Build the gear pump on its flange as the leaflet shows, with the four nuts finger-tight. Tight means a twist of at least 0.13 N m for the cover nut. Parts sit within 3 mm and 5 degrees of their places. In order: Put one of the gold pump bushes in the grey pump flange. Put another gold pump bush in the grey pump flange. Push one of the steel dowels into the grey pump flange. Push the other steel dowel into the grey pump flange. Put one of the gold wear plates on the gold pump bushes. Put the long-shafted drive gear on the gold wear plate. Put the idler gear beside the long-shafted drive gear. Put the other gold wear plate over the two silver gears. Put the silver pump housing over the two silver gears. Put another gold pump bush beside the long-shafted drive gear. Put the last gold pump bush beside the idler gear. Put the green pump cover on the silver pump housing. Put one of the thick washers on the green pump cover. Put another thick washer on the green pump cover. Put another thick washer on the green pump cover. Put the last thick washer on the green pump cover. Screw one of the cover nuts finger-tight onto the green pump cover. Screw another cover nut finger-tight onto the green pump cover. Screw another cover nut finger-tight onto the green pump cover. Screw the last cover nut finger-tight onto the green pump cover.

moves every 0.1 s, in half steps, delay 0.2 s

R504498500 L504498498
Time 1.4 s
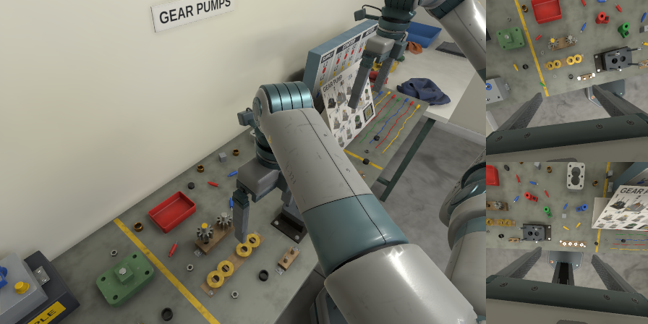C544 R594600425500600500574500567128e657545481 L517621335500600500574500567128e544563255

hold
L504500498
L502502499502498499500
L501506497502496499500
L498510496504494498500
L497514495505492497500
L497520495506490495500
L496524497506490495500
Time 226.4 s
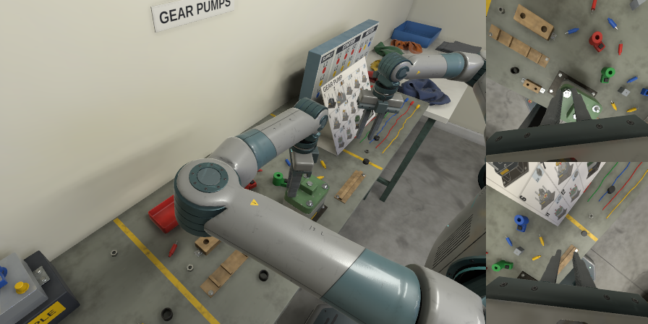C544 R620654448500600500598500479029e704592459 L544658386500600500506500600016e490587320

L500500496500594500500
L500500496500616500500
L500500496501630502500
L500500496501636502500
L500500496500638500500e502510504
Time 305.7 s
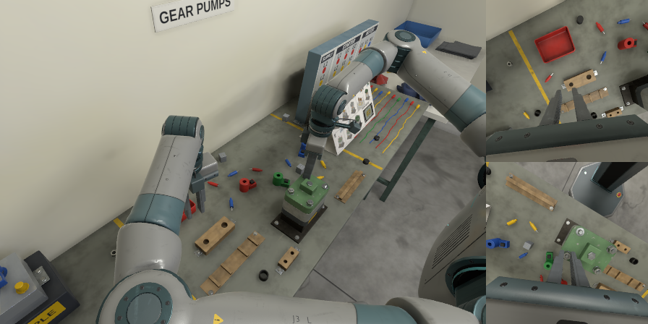C544 R560658403500600500445500417016e624577457 L475654362501600500584499554027e477591277

R504498498500638500500
R504498498500630500500
R504498498500592500500
R504498498500548500500
hold
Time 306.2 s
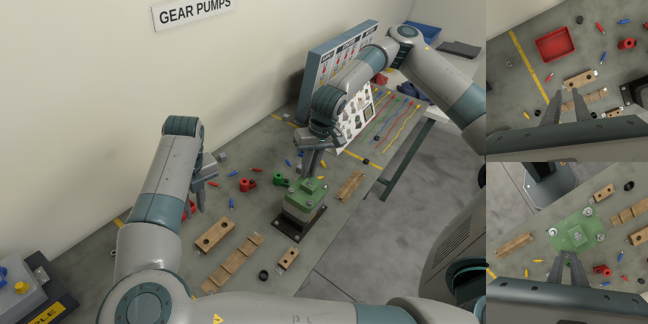C544 R560658403500600500400500497016e624574456 L475654362501600500584499554027e477591277

hold
hold
hold
R504498498500496500511
R504498498500490500500
R502498499500466500500
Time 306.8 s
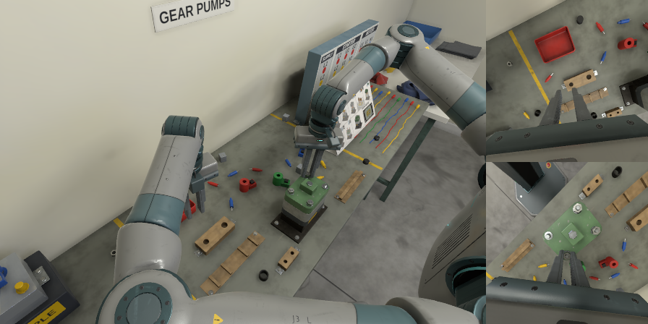C544 R560658403500600500400500505027e624574456 L475654362501600500584499554027e477591277

R502498499500438500500e498508501
R500500500500406500500
R502500499500384500500
R502498499500370500500e500516504
R502498499500364500500
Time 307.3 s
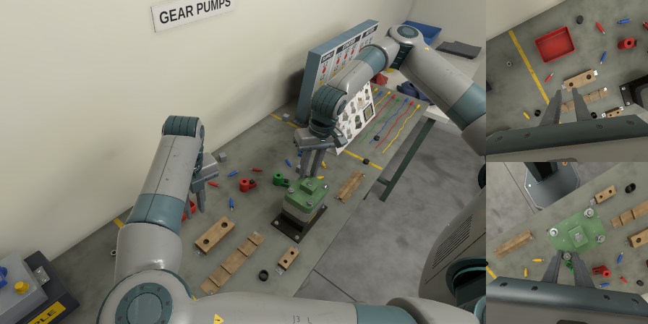C544 R560658402500600500410500456027e624576456 L475654362501600500584499554027e477591277

R502498499500362500500
R503500501500362500500
R503498501500362500500e503516505
R502498499498362501500
R504498498500362500500
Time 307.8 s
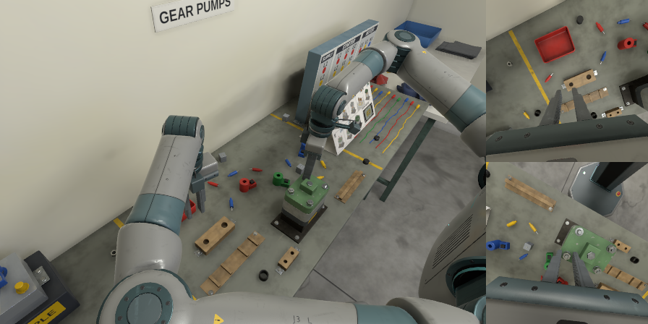C544 R560658403500600500481500402027e624579457 L475654362500600500584499554027e477591277

R504500498500362500500
R502498499500362500500e499514503
R502500499500362500500
R503498501500364500500
R503498501500364500500
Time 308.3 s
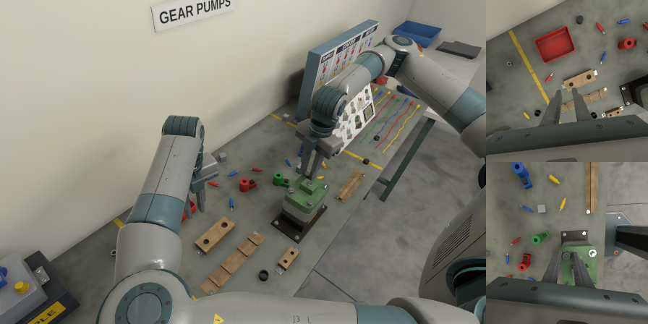C544 R560658402500600500574500433027e624582458 L475654362500600500584499554027e477591277

R503498501500362500500e498514501
R502500499500362500500
R502498499500362500500
R504498498500362500500e498514501
R504498498500362500500
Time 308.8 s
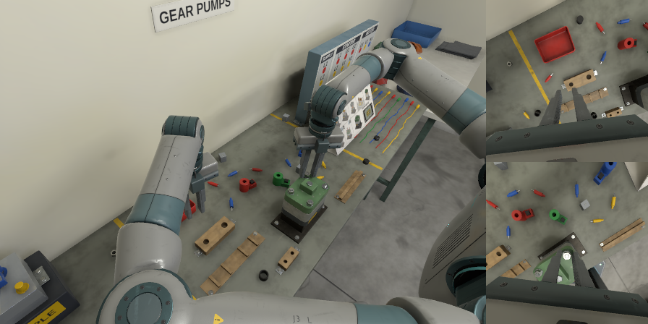C544 R560658403500600500596500529027e624585458 L475654362501600500584499554027e477591277

R504500498500362500500
R502498499500362500500e498512501
R502498499500362500500
R502498499500362500500
R502500499500370500500e498512501
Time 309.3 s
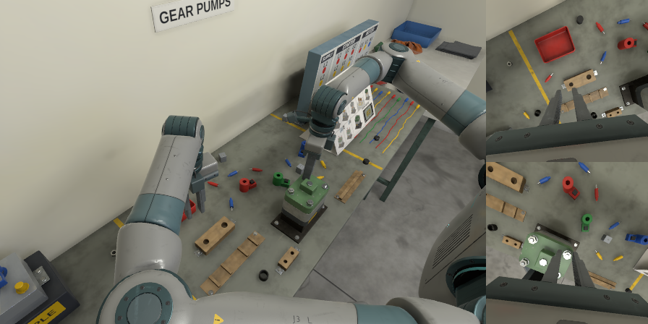C544 R560658402500600500524500597027e624588458 L475654362500600500584499554027e477591277

R502498499500408500500
R502498499
hold
hold
hold
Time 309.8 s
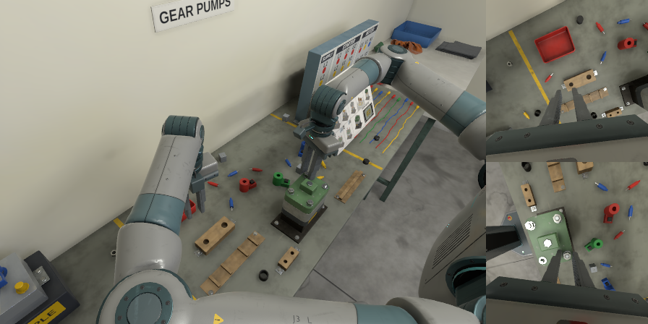C544 R560658402500600500455500589027e624589458 L475654362500600500584499554027e477591277

R502498499500502500473
R502498499500508500500
R504498498500532500500
R504498498500562500500
R504498498500594500500
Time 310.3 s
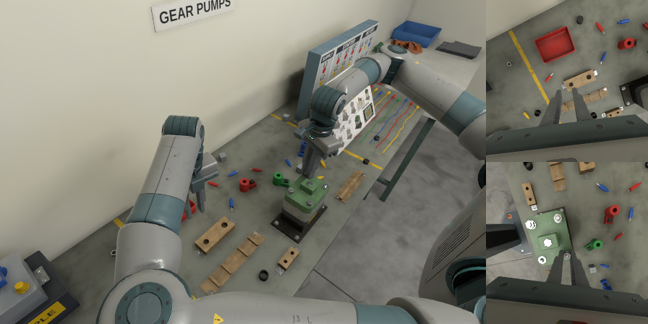C544 R560658403500600500457500590016e624589458 L475654362500600500584499554027e477591277

R504498498500618500500e499490498
R504498498500630500500
R504498498500636500500
R504498498500638500500e499492498
R504498498500638500500
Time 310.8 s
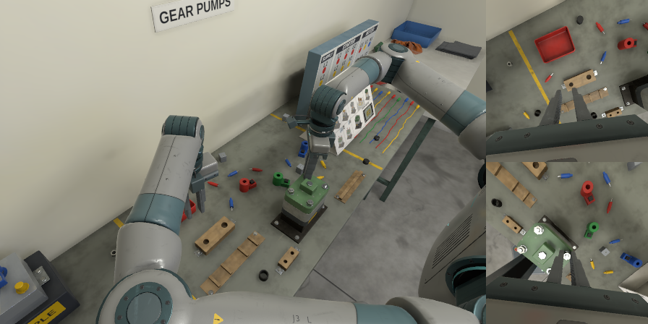C544 R560658403500600500541500591016e624587458 L475654362500600500584499554027e477591277

R504498498500638500500
R504498498500638500500e496488495
R504498498500638500500
R504498498500638500500
R504498498500638500500e496490495
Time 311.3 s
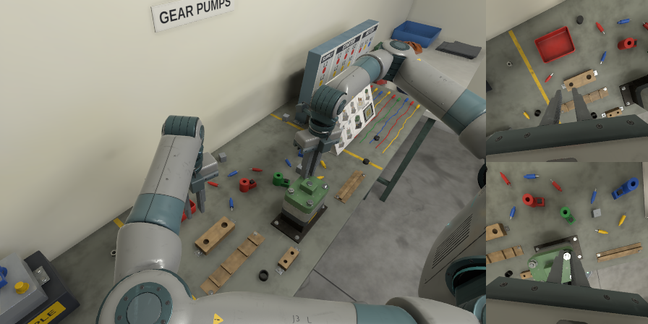C544 R560658403500600500598500521016e624585458 L475654362501600500584499554027e477591277

R504498498500638500500
R504498498500638500500e495482494
R504498498500638500500
R504498498500638500500
R504498498500636500500
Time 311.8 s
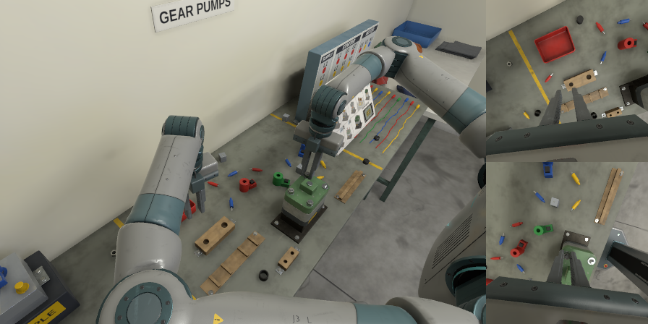C544 R560658403500600500568500427016e624581458 L475654362501600500584499554027e477591277

R504498498500636500500e496488495
R504498498500638500500
R504498498500638500500
R504498498500638500500e498486496
R504498498500638500500
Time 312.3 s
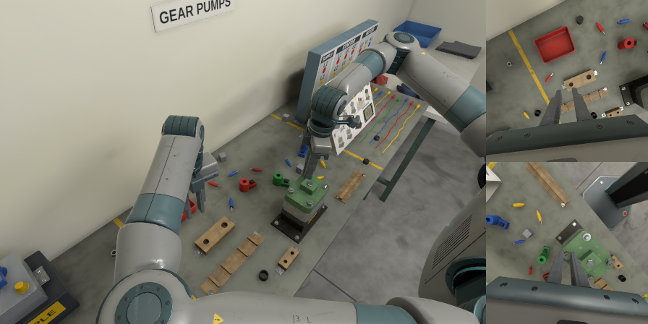C544 R560658403500600500473500404016e624579457 L475654362500600500584499554027e477591277

R504498498500638500500
R504498498500638500500e498486496
R504498498500630500500
R504498498500592500500
R504498498500548500500
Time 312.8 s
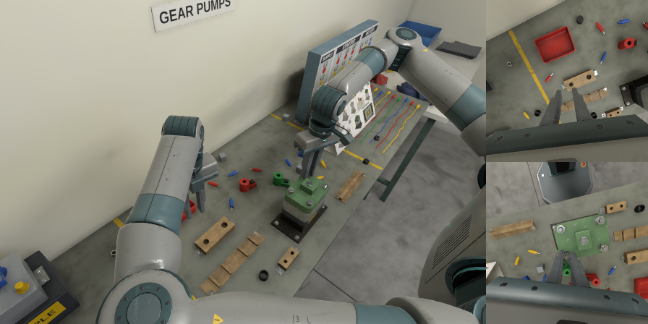C544 R560658403500600500403500474016e624575456 L475654362501600500584499554027e477591277

hold
hold
hold
hold
R504498498500498500511
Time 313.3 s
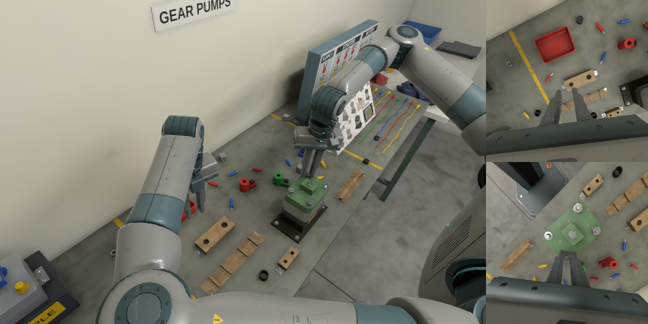C544 R560658403500600500400500505016e624574456 L475654362501600500584499554027e477591277

R504498498500490500500
R502498499500466500500
R500498500500438500500e498506501
R501500502500406500500
R503500501500382500500
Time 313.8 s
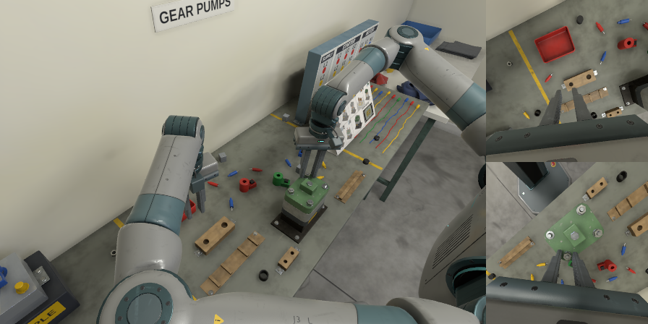C544 R560658402500600500401500488027e624575456 L475654362500600500584499554027e477591277

R504498498500370500500
R504498498500364500500e500518504
R502498499500362500500
R502498499500362500500
R502498499498362501500e502514504
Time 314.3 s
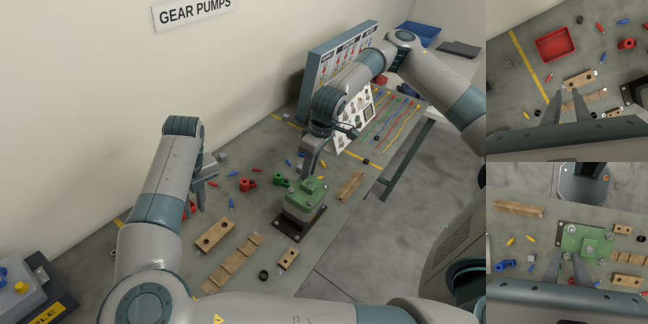C544 R560658402500600500452500412027e624578457 L475654362500600500584499554027e477591277

R502500499498362501500
R503500501500362500500
R503498501500362500500
R502498499500364500500
R502498499500364500500e499514503
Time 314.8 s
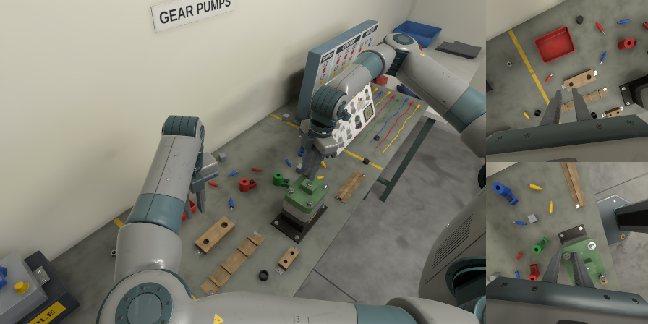C544 R560658403500600500559500419027e624581457 L475654362500600500584499554027e477591277

R502498499500362500500
R502498499500362500500
R504500498500362500500e498514501
R504500498500362500500
R503498501500362500500
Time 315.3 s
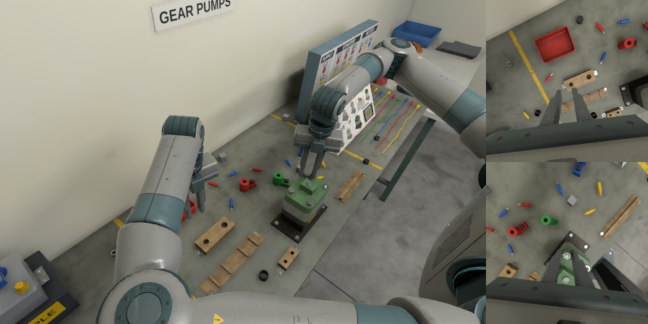C544 R560658402500600500600500509027e624584458 L475654362501600500584499554027e477591277

R502498499500362500500e498512501
R503498501500362500500
R504498498500362500500
R504498498500362500500
R502498499500362500500e498510501
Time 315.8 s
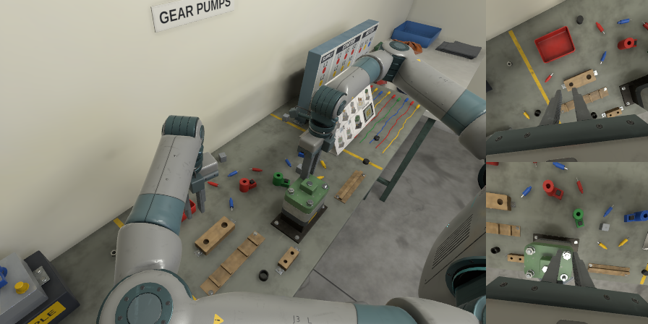C544 R560658403500600500552500585027e624587458 L475654362501600500584499554027e477591277

R502498499500364500500
R502498499500370500500
R502500499500408500500
hold
R502500499500484500500
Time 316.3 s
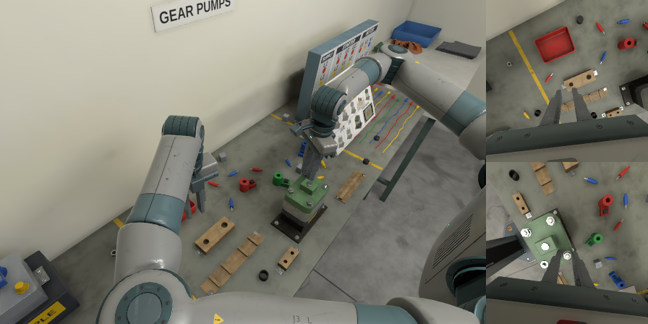C544 R560658402500600500460500592027e624589458 L475654362500600500584499554027e477591277

hold
hold
hold
R503498501500502500473
R503498501500510500500
R502498499501534502500
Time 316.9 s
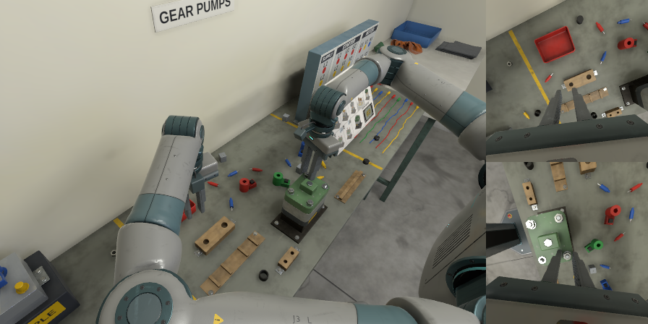C544 R560658402500600500454500589022e624590458 L475654362500600500584499554027e477591277

R504498498501562502500e499492498
R504498498500592500500
R504498498500616500500
R504498498500628500500
R504498498500634500500e499490498
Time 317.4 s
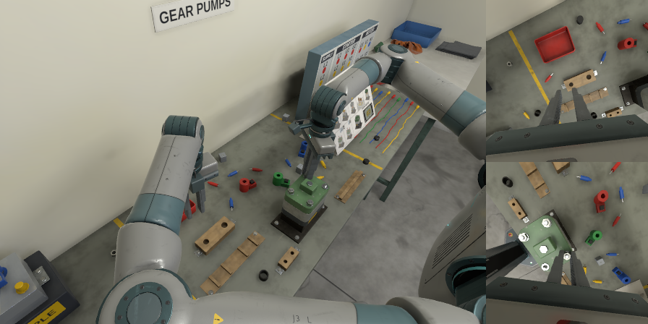C544 R560658403500600500502500600016e624588458 L475654362501600500584499554027e477591277

R504498498500634500500
R504498498500636500500
R504498498500636500500e499488498
R504498498500636500500
R504498498500636500500
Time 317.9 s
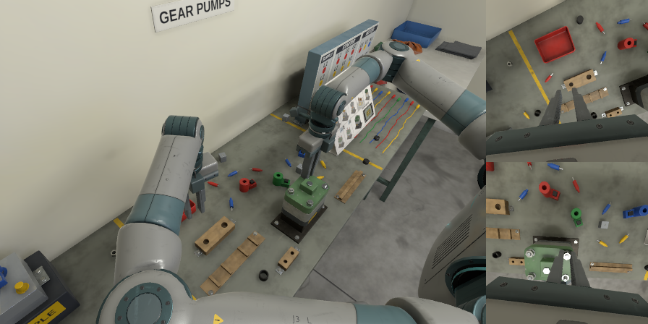C544 R560658403500600500585500552016e624586458 L475654362501600500584499554027e477591277

R504498498500636500500
R504498498500636500500e499488498
R504498498500636500500
R504498498500636500500
R504498498500636500500
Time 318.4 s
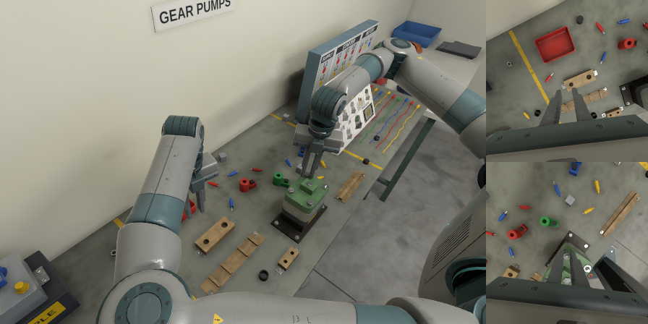C544 R560658403500600500584500446016e624583458 L475654362500600500584499554027e477591277

R504498498500636500500e498486496
R504498498500636500500
R504498498500636500500
R504498498500636500500
R504500498500634500500e496488495
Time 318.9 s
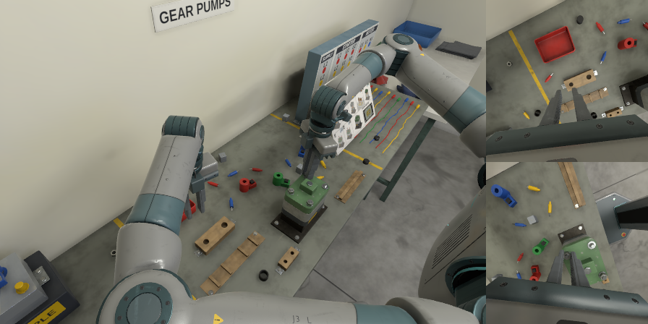C544 R560658403500600500509500400016e624580457 L475654362501600500584499554027e477591277

R504500498500632500500
R504500498500612500500
R504500498500590500500
R504500498500566500500
R504500498500548500500
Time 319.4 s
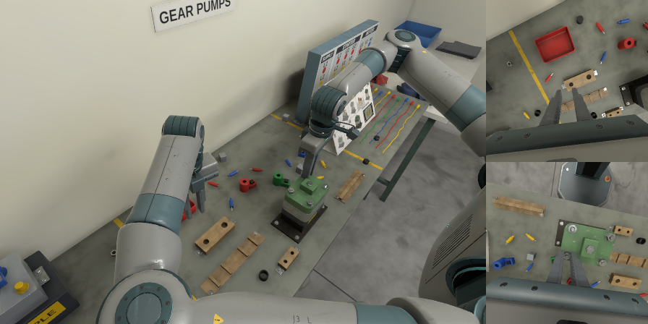C544 R560658403500600500428500430016e624578457 L475654362500600500584499554027e477591277

R504500498500528500500
hold
hold
hold
R502500499500504500510
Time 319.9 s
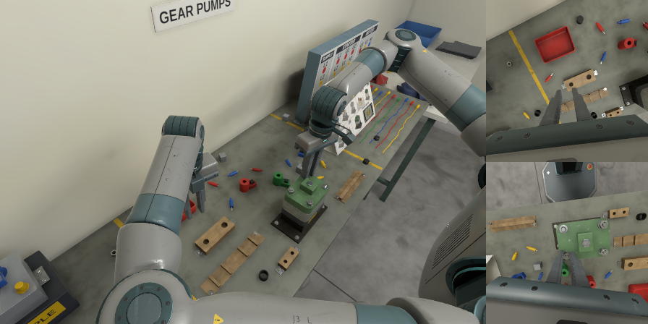C544 R560658402500600500416500446016e624577457 L475654362501600500584499554027e477591277

hold
hold
hold
hold
hold
R502474499e500482496 L480502496501500502507
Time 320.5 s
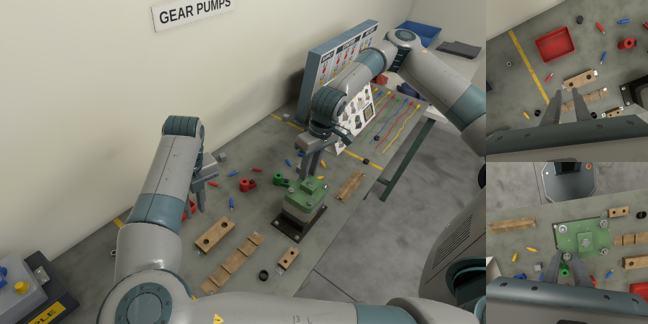C544 R560659402500600500415500448026e624577457 L475654362501600500584499554027e477591277

R504452503 L453508494504500505500
R505432520 L417516488507500506500
R508432545 L389522486510500506500
R512450583 L372528483511500508500
R516476614 L366532483511500508500
R518496633 L366536483511500508500
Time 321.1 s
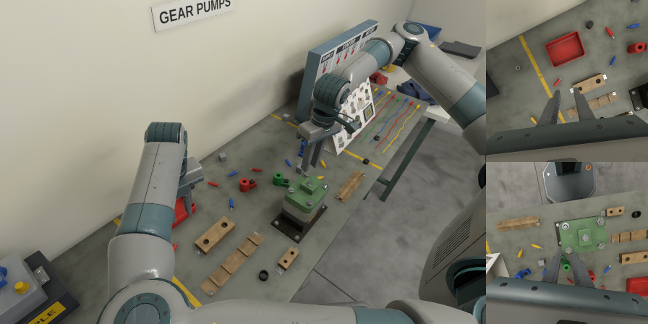C544 R560648407500600500415500448026e630571458 L460657361498600504584499554034e477594273

R519508639 L366540483e500524518
R519512639 L370550482504500505500e500522538
R519516639e552524516 L376558481
R519518639e544526513 L388574482
R519518639e536522510 L405584485
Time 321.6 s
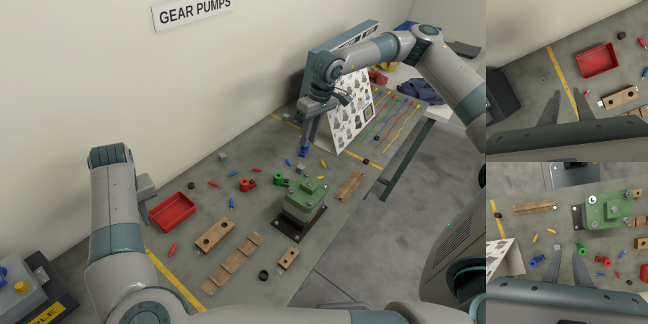C544 R564648436500600499415500448026e646577463 L431667357495599510584499554034e477599277

R520520636e524526509 L438586490
R518520631e519524507 L471574494
R516518610e509520505 L492546497
R513514584
R508506549 L503504501
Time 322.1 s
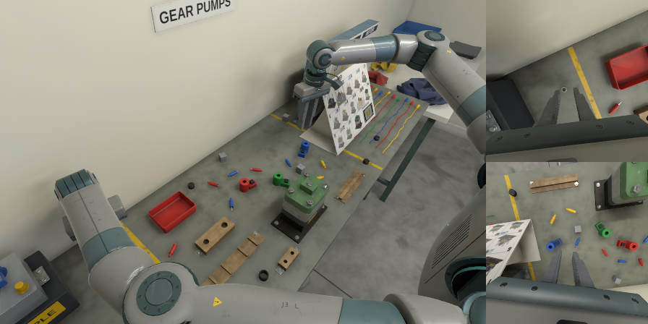C544 R567653468500600499415500448026e653581465 L415685354494599510584499554034e478607286

hold
hold
hold
hold
hold
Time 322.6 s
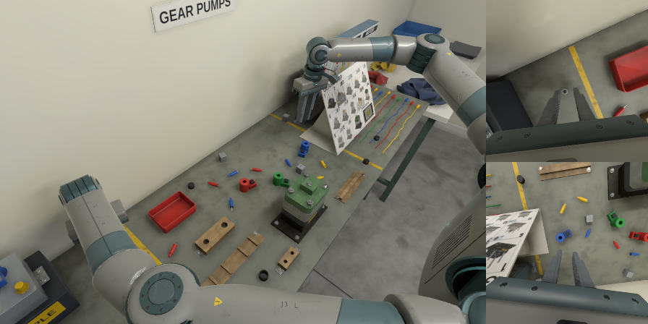C544 R568654474500600500415500448026e654582465 L415686355494599510584500554034e478608286

hold
R501498497 L504496500
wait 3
L500504496500498500500
L497514493500496500500
L494526492500492500500
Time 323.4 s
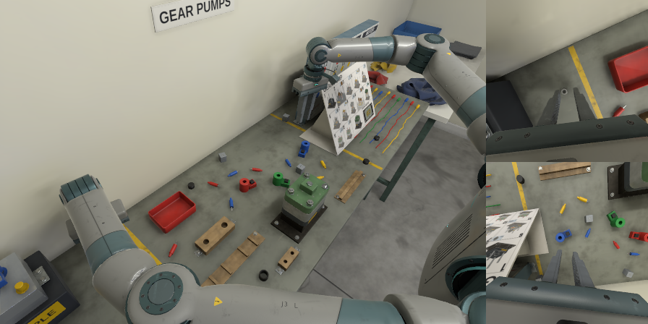C544 R568654474500600500415500448026e653582465 L415686355494599510584500554034e478608286

L494534492500492500500
L497534493
L500528496501496502500
L501514497
R501496497
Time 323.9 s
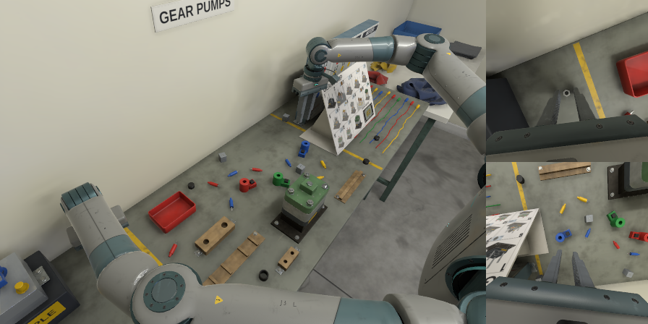C544 R568654474500600500415500448026e653582465 L414692354493599510582500558034e479612288

hold
hold
R502498499
hold
L503498496500500500466
hold
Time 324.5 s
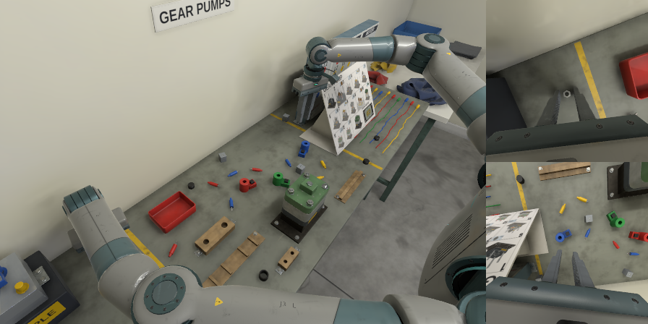C544 R568654474500600500415500448026e653582465 L413693354493599510581500558034e479612288

hold
hold
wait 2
L502476499
L504450498
L504420500
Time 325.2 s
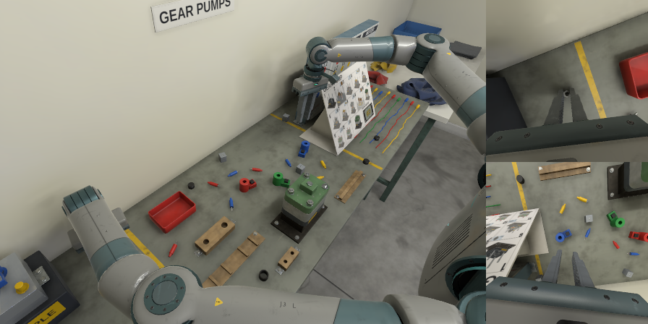C544 R568654474500600500415500448026e653582465 L414693353493599510581500558016e479612287

L513402500500496500500
L539396508500490500500
Re493500499 L569396514500484500500e493446466
L596410521499482498500e495450461
L615422523499480498500
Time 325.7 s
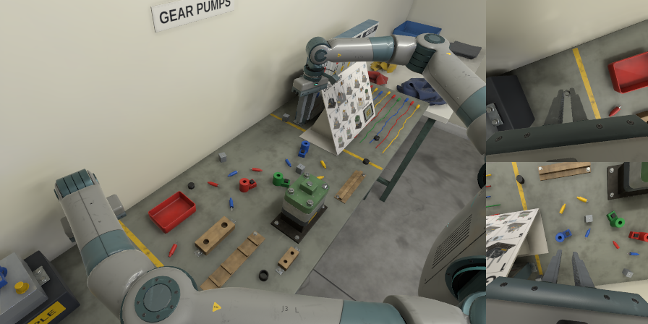C544 R568654474500600500415500448026e653582465 L418674355492599510578501562016e477602281

L626436527499480498500
L631444529501478497500
L634450530501478497500
L634454530501478497500e501476511
L636460531499480498500e502474519
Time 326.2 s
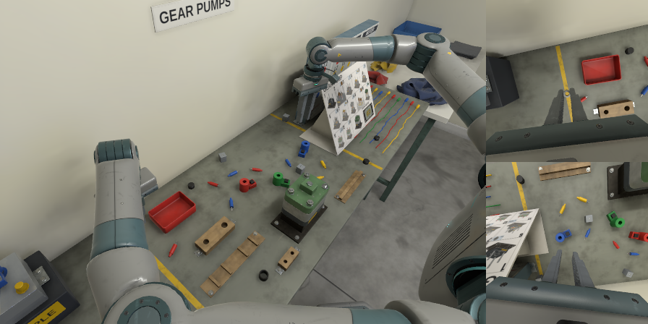C544 R568654474500600500415500448026e653582465 L441660360490599509569501573016e477595273

L637462533499480498500e503474530
L639466532498480496500
L639466532501478497500
L639470532501478497500
L638472530499478498500
